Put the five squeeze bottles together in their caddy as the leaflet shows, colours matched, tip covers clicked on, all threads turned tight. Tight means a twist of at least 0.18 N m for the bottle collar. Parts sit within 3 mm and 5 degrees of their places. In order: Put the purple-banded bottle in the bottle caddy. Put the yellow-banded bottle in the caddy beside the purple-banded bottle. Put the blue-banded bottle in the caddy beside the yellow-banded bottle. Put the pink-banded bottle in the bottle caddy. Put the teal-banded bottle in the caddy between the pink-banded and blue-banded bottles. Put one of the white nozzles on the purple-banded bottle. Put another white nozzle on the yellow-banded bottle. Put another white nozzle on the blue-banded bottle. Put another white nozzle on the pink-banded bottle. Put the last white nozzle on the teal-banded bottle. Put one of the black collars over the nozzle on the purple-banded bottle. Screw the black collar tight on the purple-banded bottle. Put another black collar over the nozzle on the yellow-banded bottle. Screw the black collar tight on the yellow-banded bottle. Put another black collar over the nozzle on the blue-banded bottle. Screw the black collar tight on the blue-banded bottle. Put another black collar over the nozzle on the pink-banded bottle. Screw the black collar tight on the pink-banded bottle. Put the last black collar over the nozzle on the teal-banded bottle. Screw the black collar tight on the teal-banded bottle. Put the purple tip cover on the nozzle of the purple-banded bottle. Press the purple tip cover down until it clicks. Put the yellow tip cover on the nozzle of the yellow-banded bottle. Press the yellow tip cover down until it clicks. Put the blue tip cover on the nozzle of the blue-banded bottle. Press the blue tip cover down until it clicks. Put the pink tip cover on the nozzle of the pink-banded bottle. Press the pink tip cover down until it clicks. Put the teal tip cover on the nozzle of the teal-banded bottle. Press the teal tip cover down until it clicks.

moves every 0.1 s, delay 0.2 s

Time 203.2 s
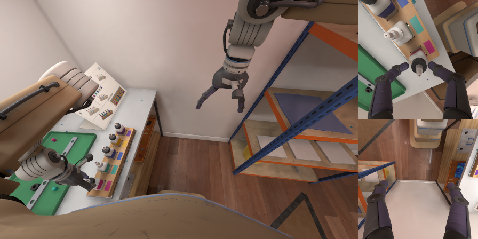C552 R535577324500600500401500510126t500426646i500574647e576501290 L402644277500600500584500445041t500529645i500472646e431547313

L500498499500448500500
L501498498500444500500
L501499498500444500500
L501499498500443500500
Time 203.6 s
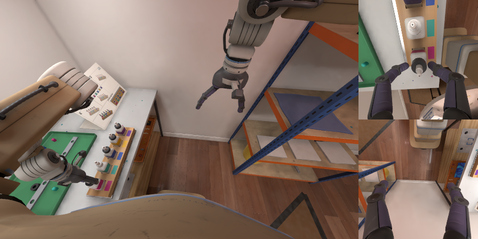C552 R535577324500600500401500511126t500426646i500574647e576501290 L402644277500600500600500507041t500529646i500472646e431547313

L501498499500444500500e501495501
L501498499501443500500
L501498499501443500500
L501498498500444500500
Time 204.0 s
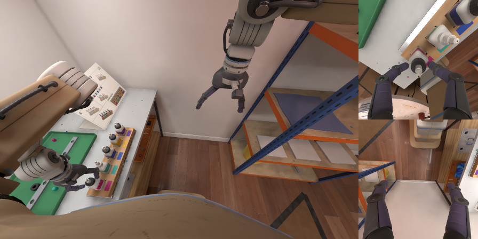C552 R535577324500600500401500511126t500426646i500574647e576501289 L402644277500600500561500579041t500529646i500472646e430546313

L501498498500443500500
L500499498500443500500
L500499499500443500500e500496500
L501499499500443500500
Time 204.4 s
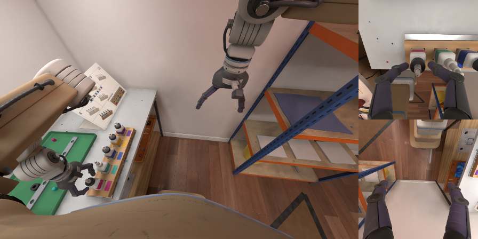C552 R535577324500600500401500510126t500426646i500574647e576501289 L402644277500600500482500598041t500529646i500472646e429545313

L501498499500444500500
L501498498500444500500
L501498498500443500500
L501498499500444500500
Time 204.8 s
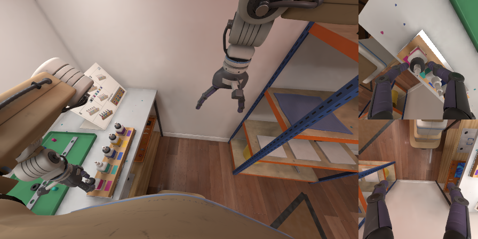C552 R535577324500600500401500510126t500426646i500574647e576502290 L402644277500600500414500552041t500529646i500472646e429545313

L501498499500442500500e501496500
L501499499500443500500
L501499499500444500500
L501498499501444500500
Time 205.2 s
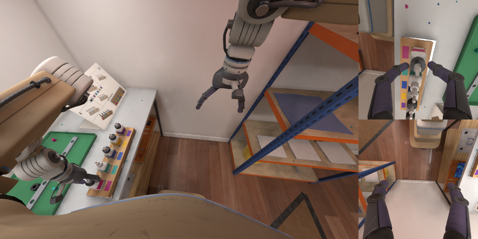C552 R535577324500600500401500511126t500426646i500574647e576501289 L402644277500600500404500471041t500529646i500472646e428543313

L500498498501444500500e505505500
L500499498500444500500
L501499499500444500500t500495500i500504501
L501498499501450500500
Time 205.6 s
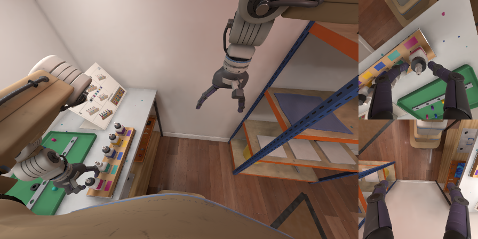C552 R535577324500600500401500511126t500426646i500574647e576501289 L402643277500600500448500414041t500529646i500472646e429544313

L501498498501463500500t500494500i500505500
L501499498500499500500t500494500i500506500
L501499499500535500500t500494500i500506500
L501499499500552500500t500495498i500508498
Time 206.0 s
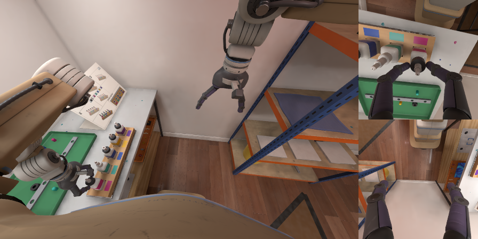C552 R535577324500600500401500511126t500426646i500574647e576501289 L402644277500600500517500402033t500524646i500475647e429545313

L501500499500556500500t500484493i500524490
L500500498500555500500t500474487i500538480
L500499498500556500500t500471486i500540478
L501499499500556501500i500540478
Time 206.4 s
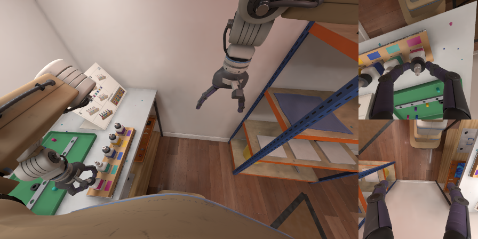C552 R535577324500600500401500511126t500426646i500574647e576501290 L402644277500600500455500411028t500522646i500477647e430546313

L501499499500555501500
L501498498500555500500e503499501
L500498498500555500500
L500499498500556501500
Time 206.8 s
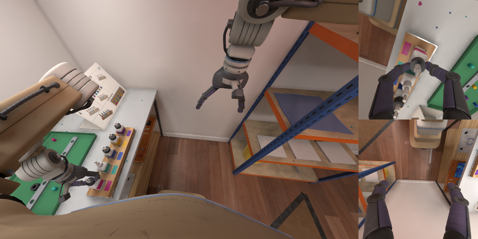C552 R535577324500600500401500510126t500426646i500574647e576501289 L402644277500600500404500473026t500521645i500478646e431547313

L501499498500556501500
L501499499500555501500
L500499499500555500500
L500499499500555500500e502500500
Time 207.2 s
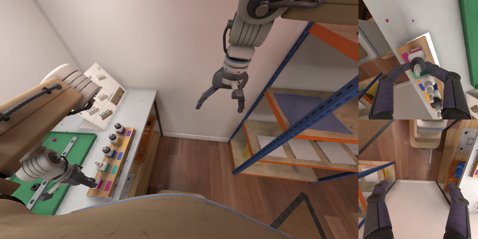C552 R535577324500600500401500510126t500426646i500574647e576502290 L402644277500600500421500561026t500521645i500478646e432549313

L500499498500555501500
L500499498500556501500
L500499499500556500500
L501499499500555500500
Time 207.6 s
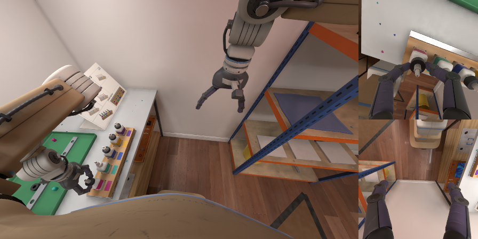C552 R535577324500600500401500511126t500426646i500574647e576501290 L402644277500600500480500598026t500521645i500478646e432549313

L501499498500556500500e501500499
L501499498500556500500
L501499498500555500500
L500499499500556500500
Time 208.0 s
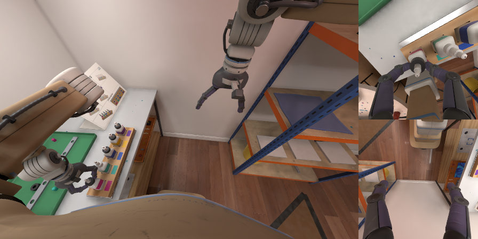C552 R535577324500600500401500511126t500426646i500574647e576501290 L402645277500600500559500581026t500521645i500478646e433550312

L500499499500555500500
L500499499500556500500
L500499499500556500500
L501499499500555500500e503499500
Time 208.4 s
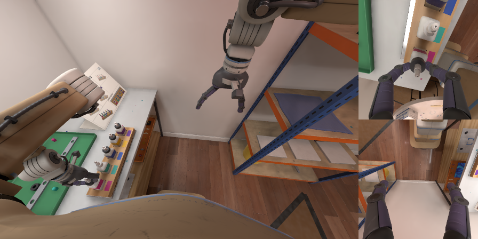C552 R535577324500600500401500511126t500426646i500574647e575501290 L402645277500600500600500502026t500521645i500478646e434551312

L501499499500552500500
L500499499500533500500
hold
hold
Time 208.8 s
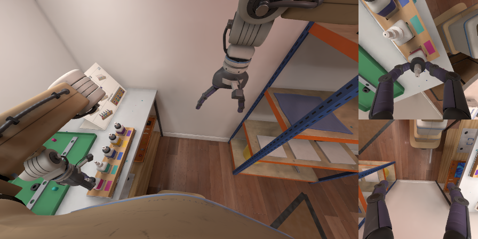C552 R535577324500600500401500511126t500426646i500574647e575501290 L402645277500600500578500437026t500521645i500478646e434551312

hold
Lt500485495i500522492
Lt500501500i500501500
Lt500502500i500498500
L501499498t500504500i500496500
Lt500505500i500495500
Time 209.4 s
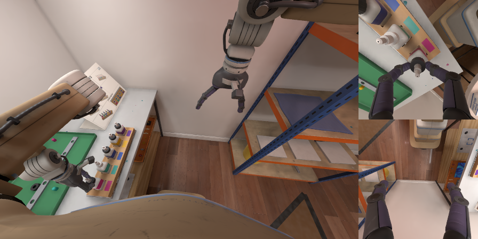C552 R535577324500600500401500511126t500426646i500574647e575502290 L402645277500600500571500430029t500523646i500477647e434551312

Lt500506500i500495500
Lt500504500i500497500
Lt500501500i500499500
L501498499501493500500
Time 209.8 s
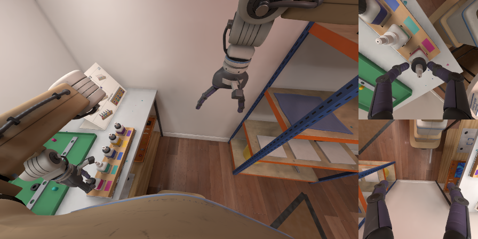C552 R535577324500600500401500510126t500426646i500574647e576501290 L402645277500600500571500430041t500529646i500471647e434552312

L501498499501480500500
L501498498500465500500
L500498498500452500500
L500498499500445500500
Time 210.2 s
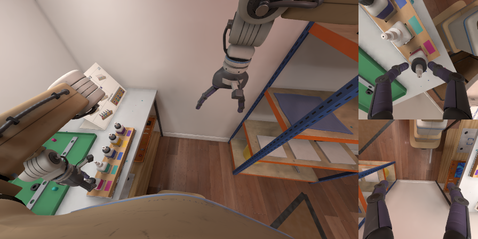C552 R535577324500600500401500510126t500426646i500574647e576501290 L402645277500600500584500445041t500529646i500471647e434551312

L501499499500445500500
L501499499500444500500e502496501
L501498498500444500500
L501498498500444501500
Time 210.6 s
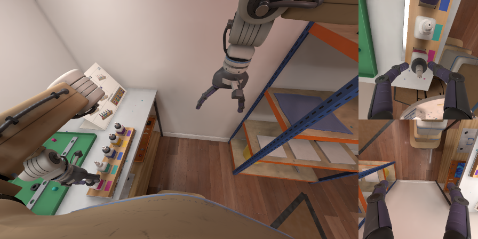C552 R535577324500600500401500511126t500426646i500574647e576501290 L402645277500600500595500532041t500529646i500471647e433551312

L501498498500443501500
L501498499501444500500
L501498499501443500500
L501498499500444500500e501494501
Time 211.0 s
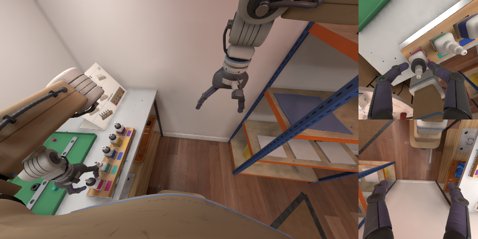C552 R535577324500600500401500510126t500426646i500574647e576502290 L402645277500600500539500592041t500529646i500471647e433550312

L501498499500444500500
L500498498500444500500
L501498498500444500500
L501499499500444500500
